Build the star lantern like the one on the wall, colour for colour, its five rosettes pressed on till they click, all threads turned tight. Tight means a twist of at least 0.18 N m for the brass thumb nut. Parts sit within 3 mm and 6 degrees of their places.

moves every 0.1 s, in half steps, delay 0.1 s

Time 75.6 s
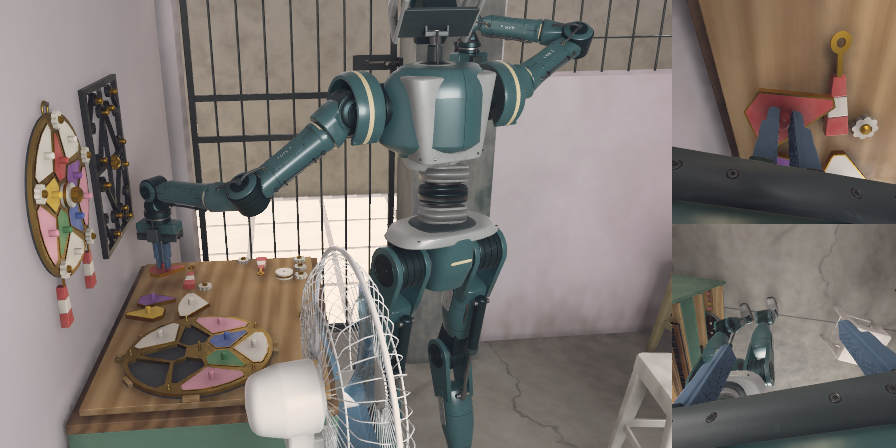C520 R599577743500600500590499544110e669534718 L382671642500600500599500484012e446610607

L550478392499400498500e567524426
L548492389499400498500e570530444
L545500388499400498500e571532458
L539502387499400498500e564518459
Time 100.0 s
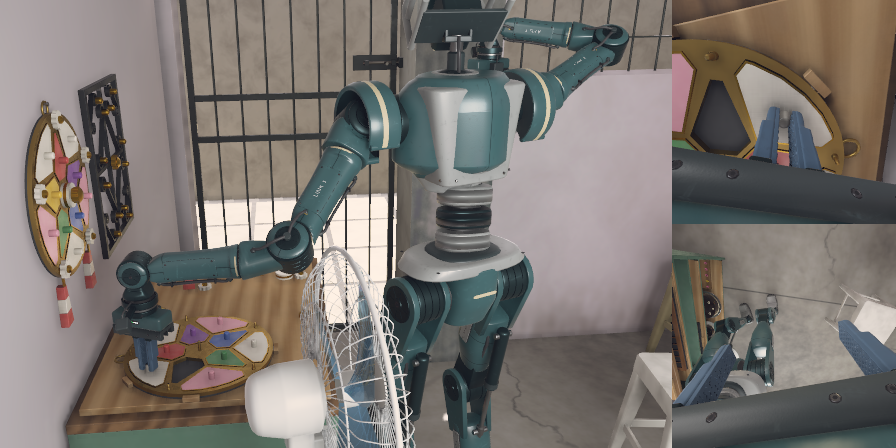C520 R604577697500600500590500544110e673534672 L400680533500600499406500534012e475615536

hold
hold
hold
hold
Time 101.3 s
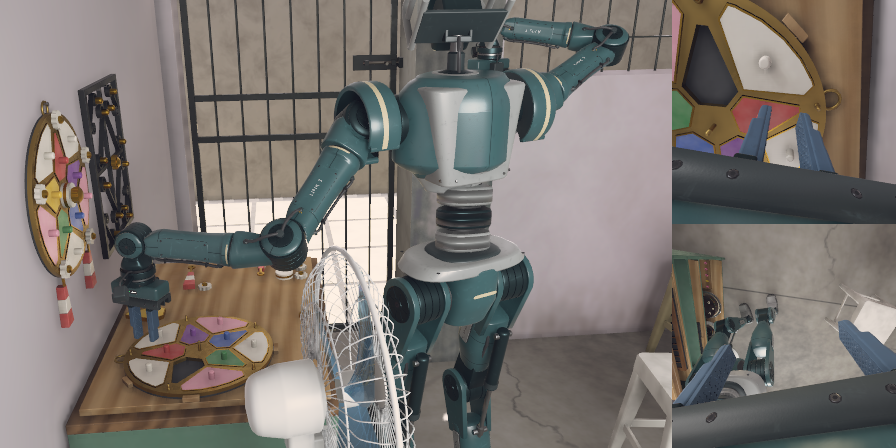C520 R604577697500600500590499544110e673534672 L395669549500600499407500537032e471615538

L467500621500506500500
L467502621
L468506620502504499500e452502570
L470510618502506499500e456502579
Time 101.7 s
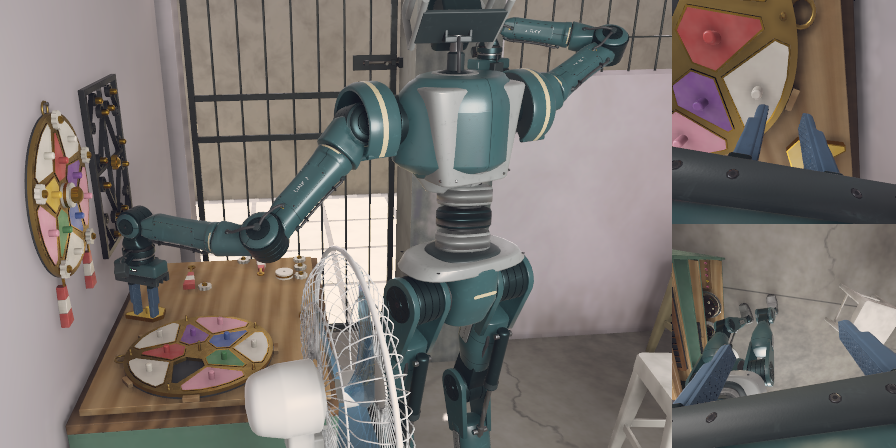C520 R604577697500600500590499544110e673534672 L388669575500600498408500540034e461615549

L470516616501506502500e460500581
L472520604501506502500e466498579
L479518577
L487514547501502502500
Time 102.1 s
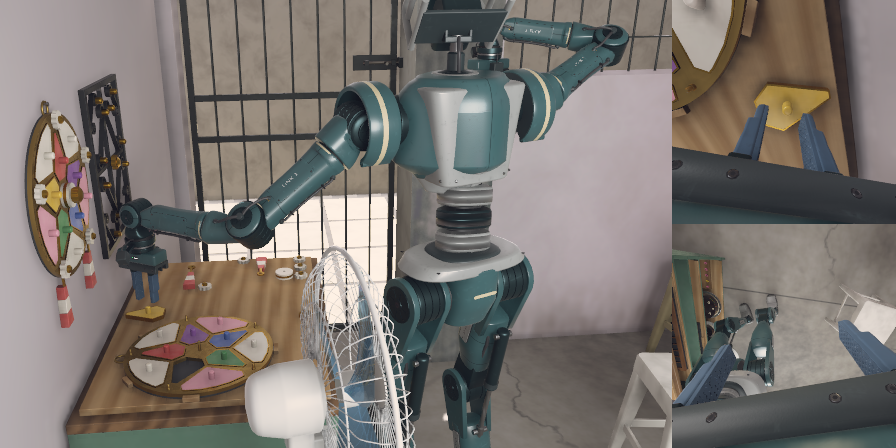C520 R604577697500600500590499544110e673535672 L382673598500600498410500544034e452615567

L495508524
hold
hold
hold
L500492497500504500500
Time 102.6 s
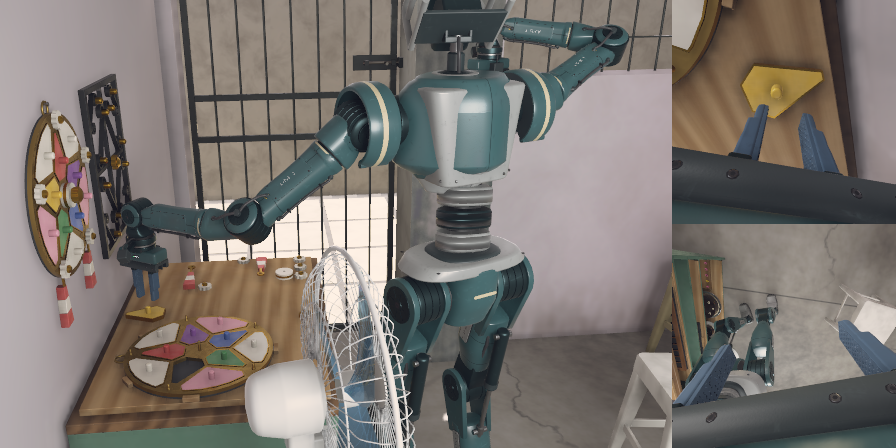C520 R604577697500600500590499544110e673535672 L381674602499600498410500544034e450615572

L501486492500508500500
L502490479500516500500
L505502469502524499500
L504510475502520499500
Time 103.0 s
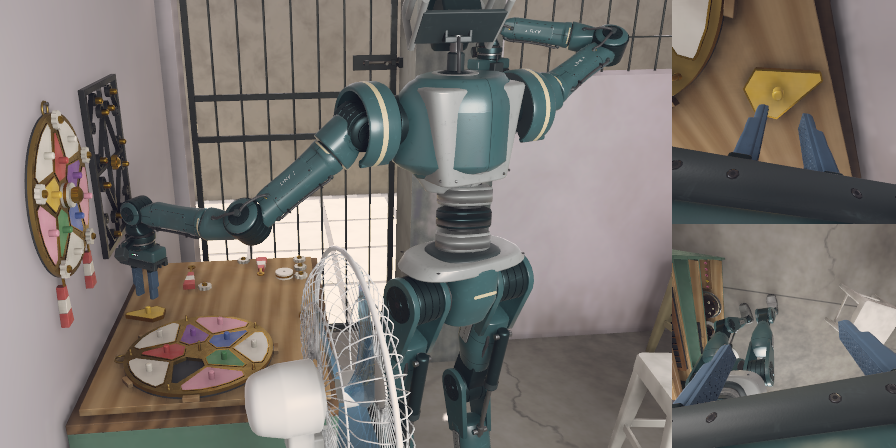C520 R604577697500600500590500544110e673535672 L381673600499600498413500550034e450614570

L501512487500510500500
L500508497
hold
hold
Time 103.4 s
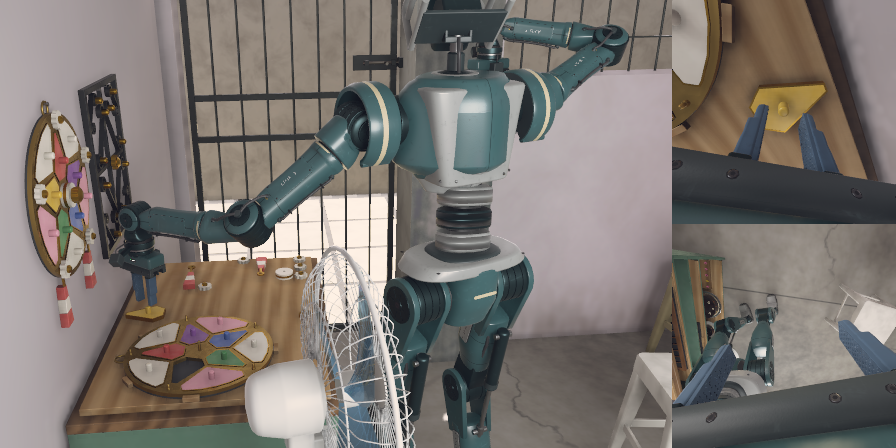C520 R604577697500600500590499544110e673535672 L382674597499600499419500558034e451614567

hold
L500514500
L500528500
L500530500502502499500
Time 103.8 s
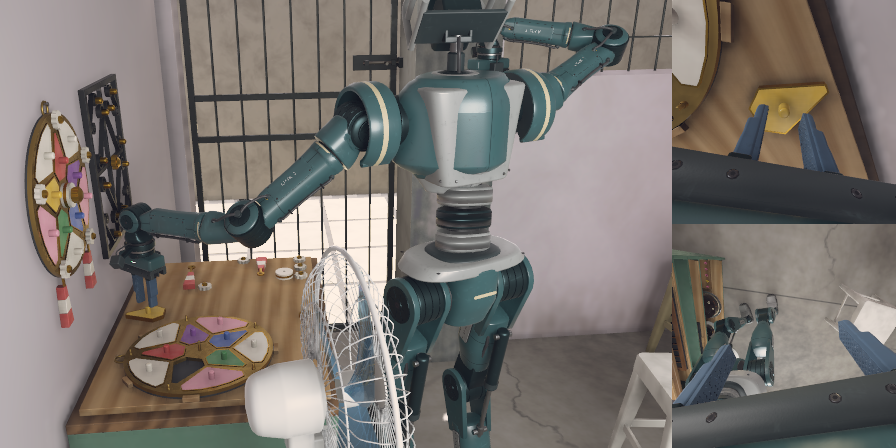C520 R604577697500600500590500544110e673535672 L382677597499600499418500558034e451614567

L500522500
L500512500500500500500
hold
hold
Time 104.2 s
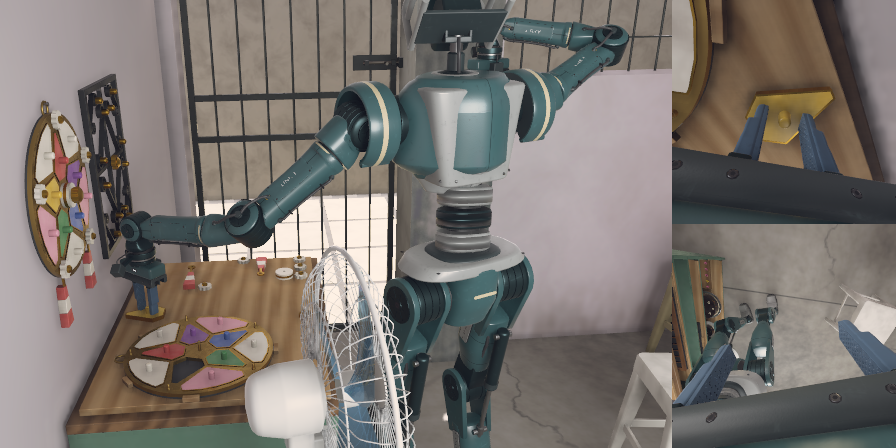C520 R604577697500600500590500544110e673535672 L382681597500600499419500558034e451615569

L500500500500500500466
hold
hold
hold
hold
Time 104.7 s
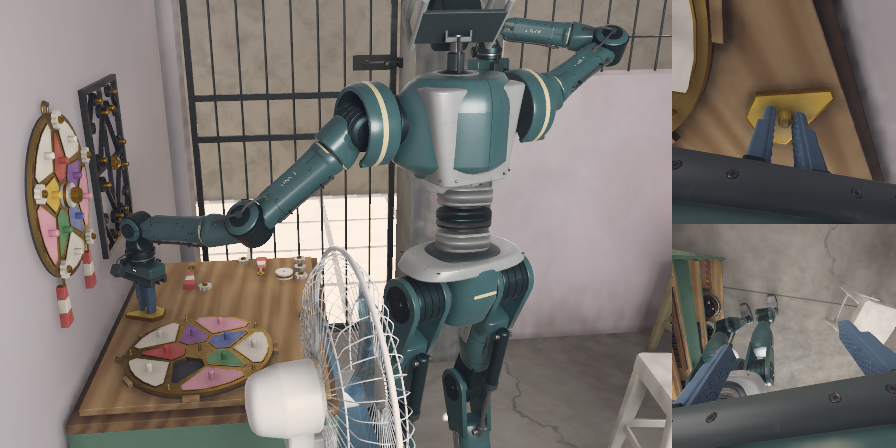C520 R604577697500600500590500544110e673535672 L382681597500600499419500558014e451615569

hold
hold
hold
L507488485500492500500
L518474467500482500500
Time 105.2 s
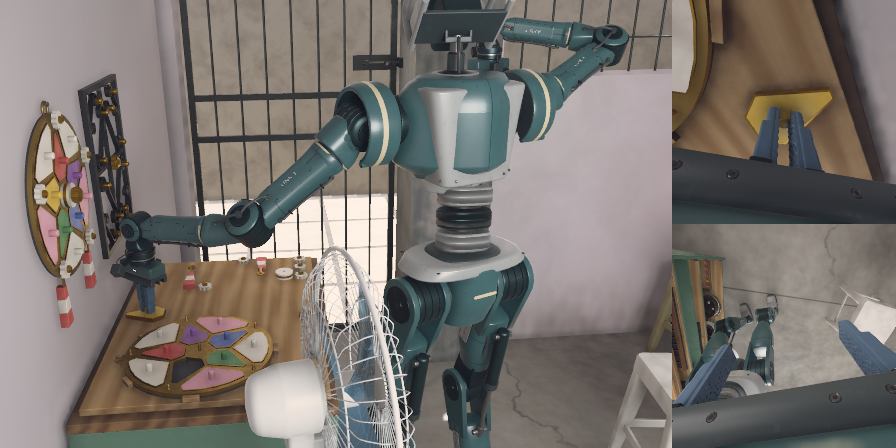C520 R604577697500600500590499544110e673535672 L382680597500600499418500558011e451615569

L534458441500466500500e536510437
L549450418499452498500e552514425
L556454400499444498500e560510416
L561462394499440498500e565502413
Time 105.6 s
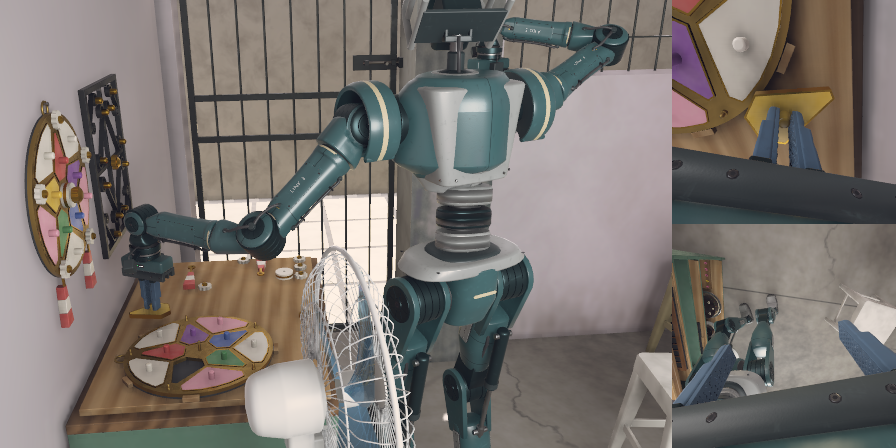C520 R604577697500600500590499544110e673534672 L390671583499600499405500533012e459617556

L563478393500438497500e570506427
L563492393500436497500e575500433
L563502393499436498500e578502444
L561504394500438500500
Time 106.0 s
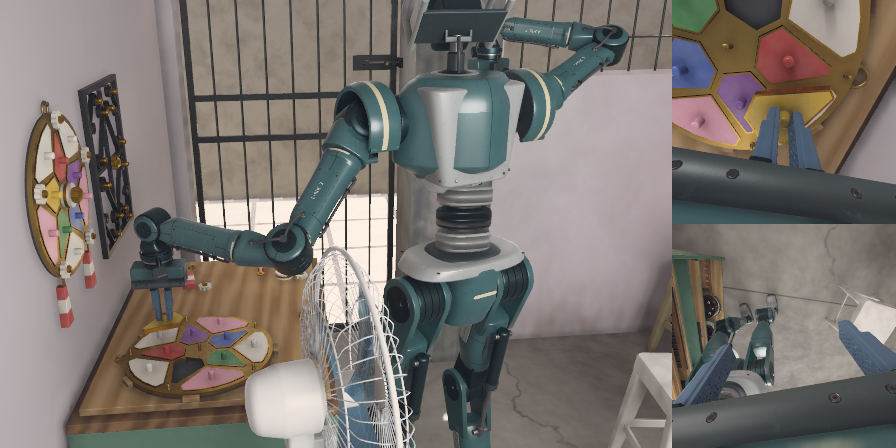C520 R604577697500600500590499544110e673534672 L404667559500600500401500486012e474618540

L560514399500442500500
L555522408499448498500
L539528432499460498500
L522528459499476498500
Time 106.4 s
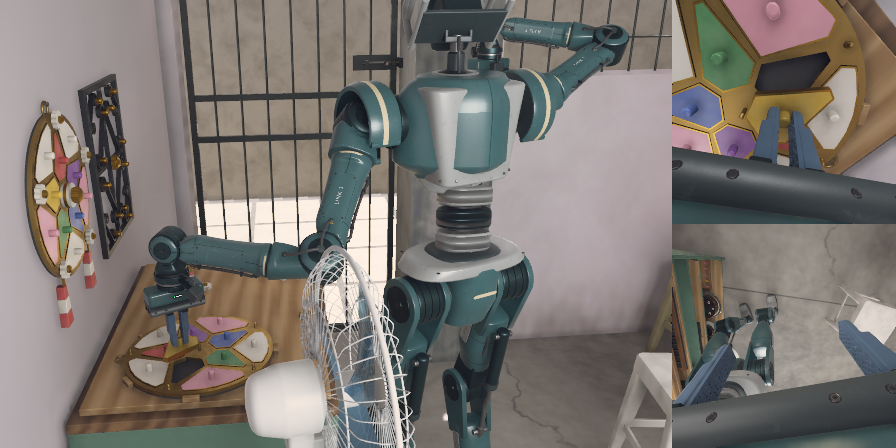C520 R604577697500600500590500544110e673534672 L416670539500600500415500447012e490620533

L510524483498490501500
L504516495
L500508500500500500500
hold
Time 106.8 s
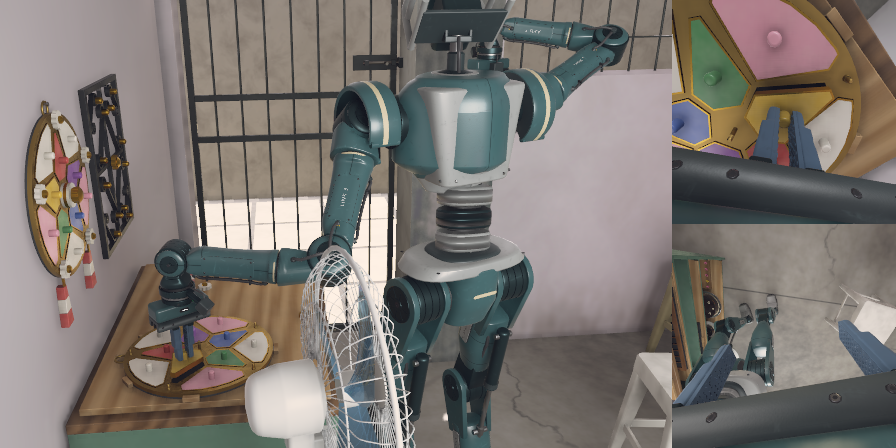C520 R604577697500600500590499544110e673534672 L418675535500600499419500441012e494621533

hold
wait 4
L500500503
hold
hold
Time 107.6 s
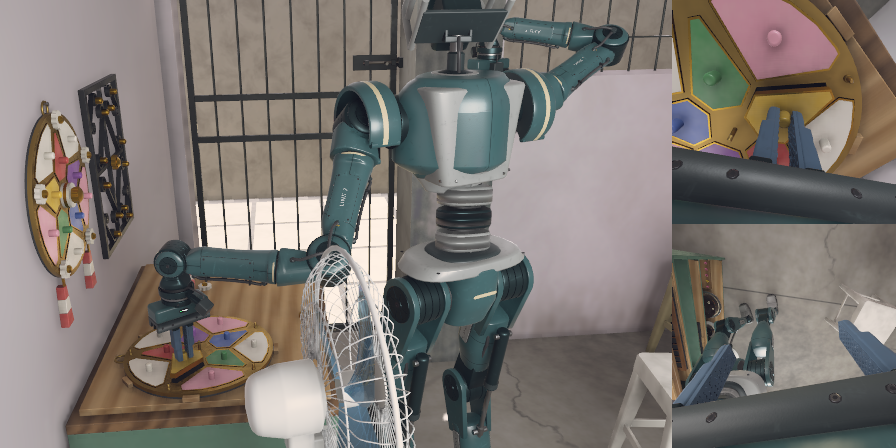C520 R604577697500600500590500544110e673534672 L418675535500600500419500441012e493622533

hold
L501506502507500500500
L501512502513500498500
L501514502510500497500
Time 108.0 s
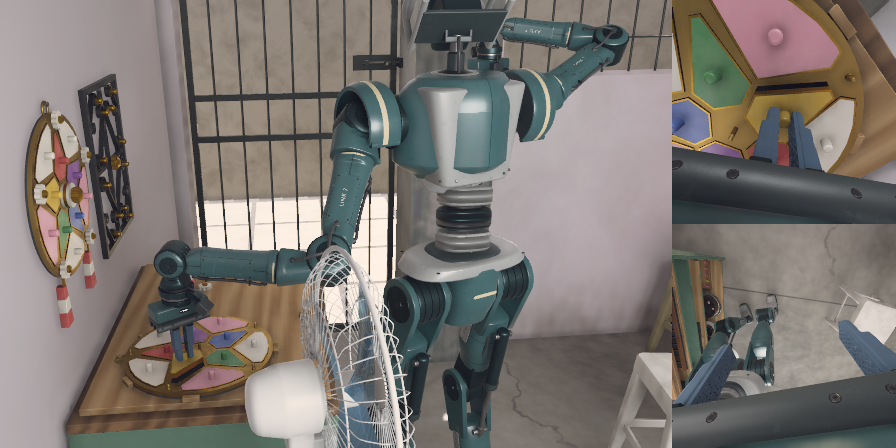C520 R604577697500600500590500544110e673534672 L418675536500600500419500441012e493622533

L500512500
L500506497
L499502496
L499502496492500503500
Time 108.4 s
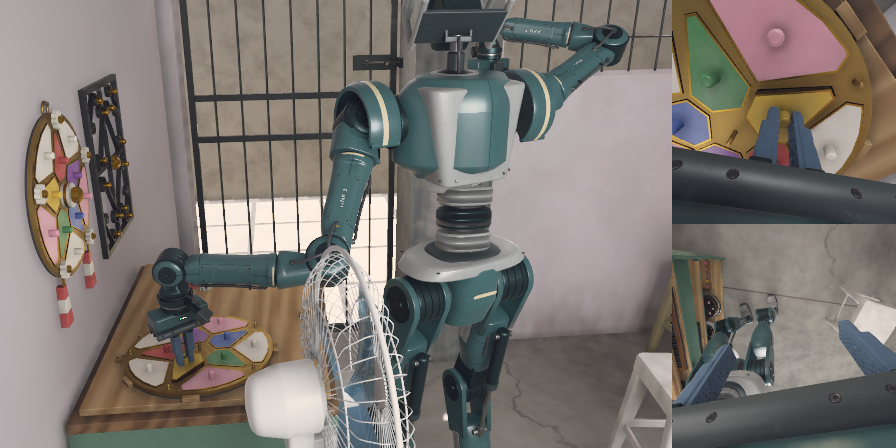C520 R604577697500600500590499544110e673534672 L418678536502600506419505442012e493622534

L499504498485500503500
L501508502
L500510503
L501508502
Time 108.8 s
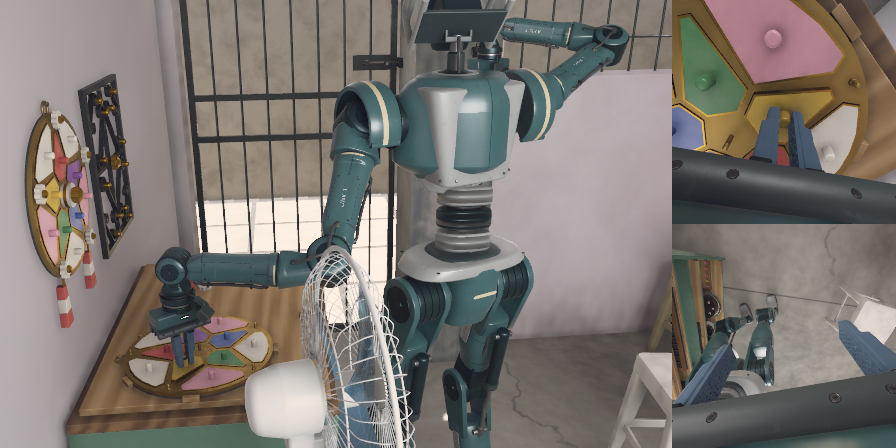C520 R604577697500600500590500544110e673534672 L418679535500600499419500441012e493622534

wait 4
L500502500
hold
hold
L500502500500500500512
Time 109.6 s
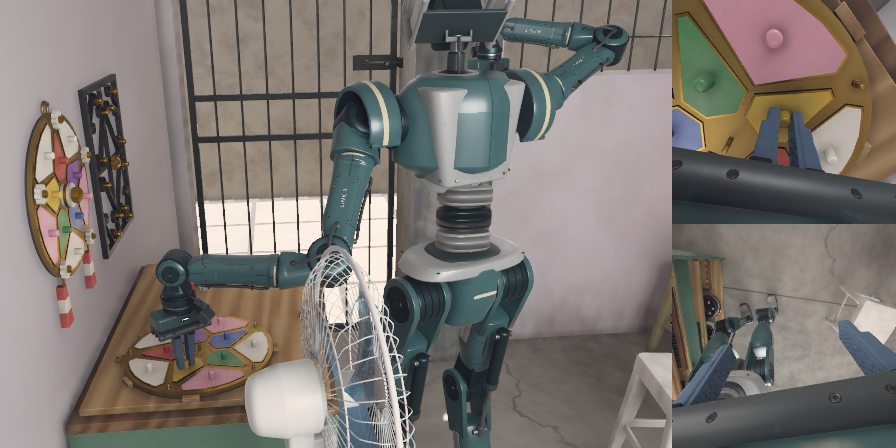C520 R604577697500600500590500544110e673534672 L418680535500600500419500441012e494623534

hold
hold
hold
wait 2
L500488500
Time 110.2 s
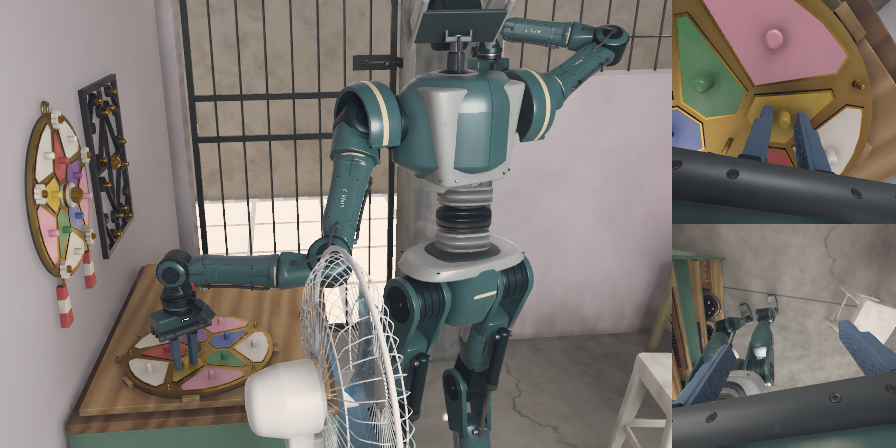C520 R604577697500600500590500544110e673534672 L418680535500600500419500441024e494623534

L501476502
L503464515500502500500
L508460534500504500500
L513468565500508500500e505498496
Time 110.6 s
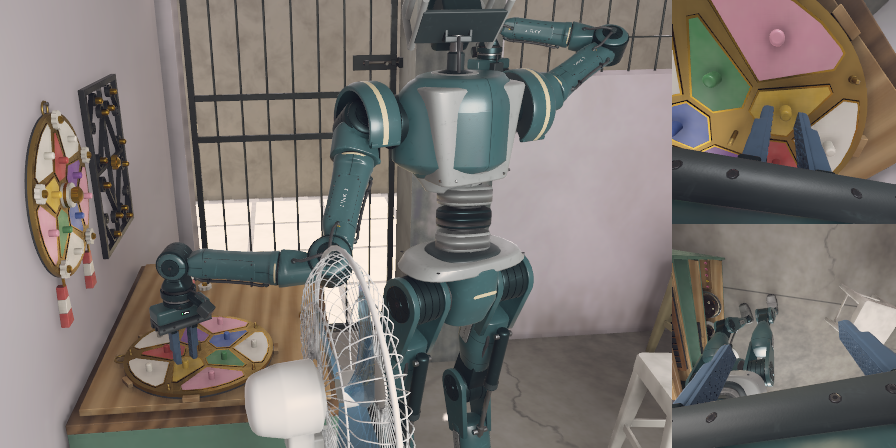C520 R604577697500600500590499544110e673534672 L418676537500600500419500442024e494622533

L519480595500512500510e500498497
L524490614500514500500e497508510
L525496623500514500500
L525500626502516499500
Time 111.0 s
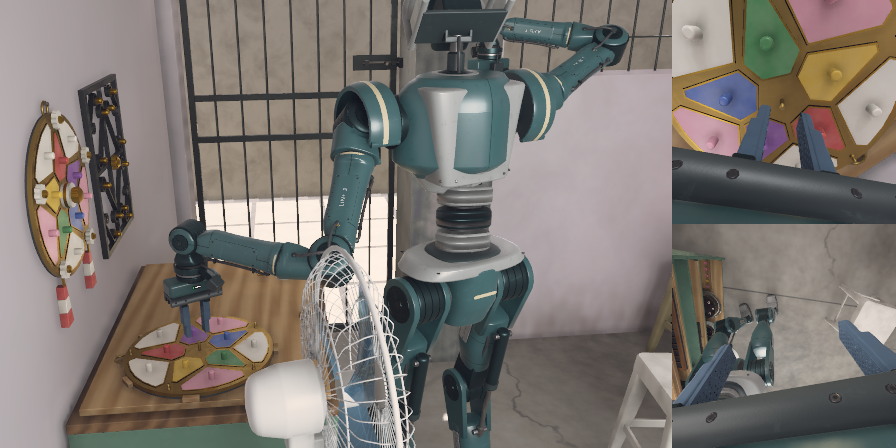C520 R604577697500600500590499544110e673534672 L422670555499600499414499449033e494622534

L525500626502516499500
L525500626500516500500
L526500624500514500500
L525500626502514499500
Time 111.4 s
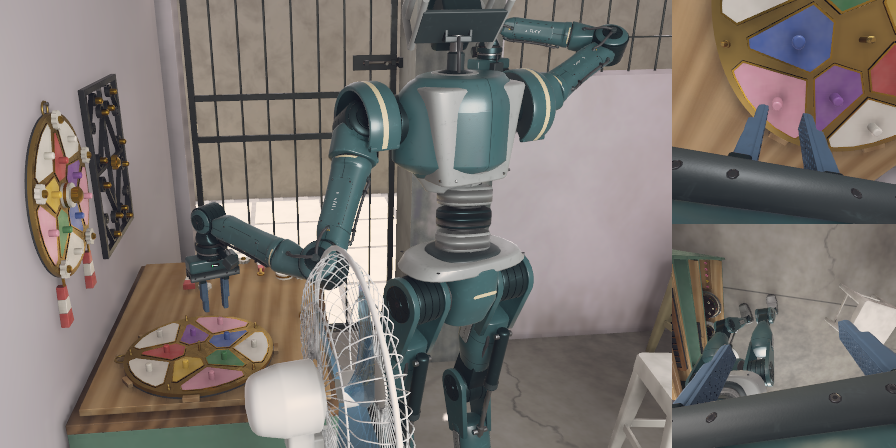C520 R604577697500600500590499544110e673534672 L428670583499600499409499459034e490627541

L523500624502516499500
L525500626502516499500
L525500623500516500500
L525500623500516500500
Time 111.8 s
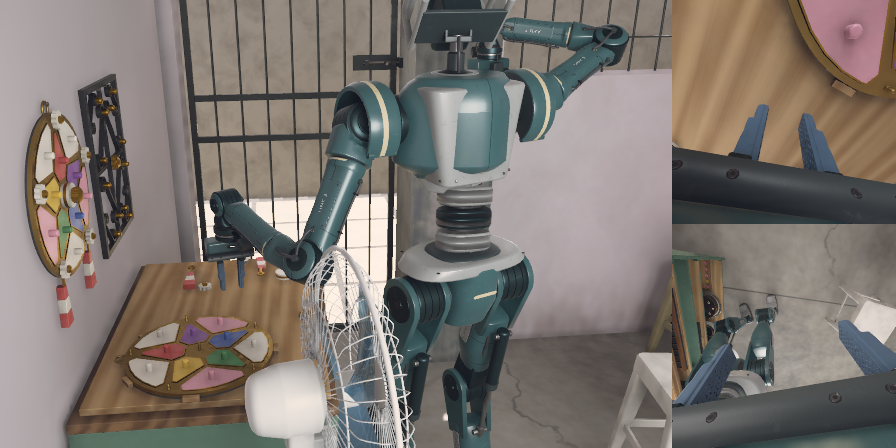C520 R604577697500600500590499544110e673534672 L433670610499600499405499470034e481632555

L526500624502514499500
L527506626502514499500
L526512624503516500500
L524516618503516500500
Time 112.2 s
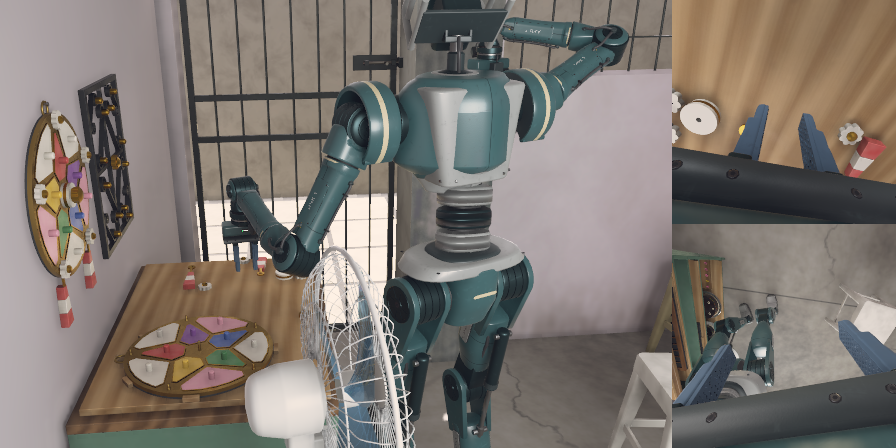C520 R604577697500600500590499544110e673534672 L439671637499600499402499480034e475635574

L523520607500514500500
L516518580500510500500
L510514547
L505508521503502500500
